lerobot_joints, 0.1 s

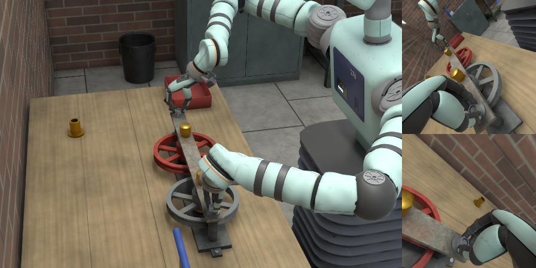R joints 90 71 -85 121 80 -91 122, 514 -221 113, -1 0 -100, 96 -29 -1, 10, tips 14 29 103, 17 54 105, 2 50 103. L joints 68 69 -55 92 138 -81 -33, 512 224 113, -1 1 -100, -4 100 1, 12, tips 13 -28 104, 18 -52 105, 3 -53 104. Torso joints 217. Base. Camera 760 1247 970, -18 -83 -53, -98 21 0
{"right_j1.pos": 90.1, "right_j2.pos": 71.5, "right_j3.pos": -84.6, "right_j4.pos": 121.2, "right_j5.pos": 79.9, "right_j6.pos": -90.6, "right_j7.pos": 122.1, "right_grip.pos": 13, "right_thumb_x.pos": 13.5, "right_thumb_y.pos": 29.1, "right_thumb_z.pos": 103.3, "right_index_x.pos": 16.6, "right_index_y.pos": 53.8, "right_index_z.pos": 105.1, "right_middle_x.pos": 2.3, "right_middle_y.pos": 50.0, "right_middle_z.pos": 103.0, "left_j1.pos": 67.9, "left_j2.pos": 68.7, "left_j3.pos": -54.7, "left_j4.pos": 91.7, "left_j5.pos": 138.3, "left_j6.pos": -81.4, "left_j7.pos": -33.4, "left_grip.pos": 15, "left_thumb_x.pos": 13.0, "left_thumb_y.pos": -27.6, "left_thumb_z.pos": 103.6, "left_index_x.pos": 18.5, "left_index_y.pos": -51.6, "left_index_z.pos": 104.8, "left_middle_x.pos": 3.4, "left_middle_y.pos": -52.6, "left_middle_z.pos": 104.1, "t1.pos": 216.6, "forward.pos": 0.0, "left.pos": 0.0, "turn_left.pos": 0.0}

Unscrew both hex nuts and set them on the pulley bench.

{"right_j1.pos": 85.9, "right_j2.pos": 78.6, "right_j3.pos": -81.8, "right_j4.pos": 120.5, "right_j5.pos": 75.1, "right_j6.pos": -64.3, "right_j7.pos": 82.1, "right_grip.pos": 0, "right_thumb_x.pos": 16.9, "right_thumb_y.pos": 59.6, "right_thumb_z.pos": 85.8, "right_index_x.pos": 16.5, "right_index_y.pos": 28.7, "right_index_z.pos": 93.5, "right_middle_x.pos": 4.3, "right_middle_y.pos": 42.7, "right_middle_z.pos": 100.1, "left_j1.pos": 66.5, "left_j2.pos": 75.9, "left_j3.pos": -57.1, "left_j4.pos": 104.0, "left_j5.pos": 118.4, "left_j6.pos": -60.9, "left_j7.pos": -7.2, "left_grip.pos": 0, "left_thumb_x.pos": 16.5, "left_thumb_y.pos": -54.6, "left_thumb_z.pos": 90.5, "left_index_x.pos": 16.6, "left_index_y.pos": -32.9, "left_index_z.pos": 96.2, "left_middle_x.pos": 3.9, "left_middle_y.pos": -43.1, "left_middle_z.pos": 100.1, "t1.pos": 216.0, "forward.pos": 0.1, "left.pos": -0.1, "turn_left.pos": 0.0}
